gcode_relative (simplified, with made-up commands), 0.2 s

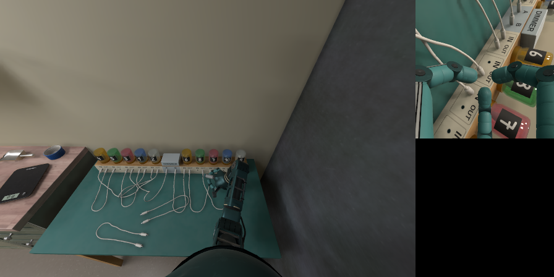R 535 159 86, 26 80 -54, 57 32 75, 22, tips 0 -20 136, 16 9 136, -17 10 137. Base. Head 17 43. Camera 109 25 801, 70 22 -68, 30 -96 0

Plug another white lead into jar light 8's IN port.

G91 G1 X-11.5 Y20.7 Z0.0 A-1.2 B-2.2 C7.8 S22.5
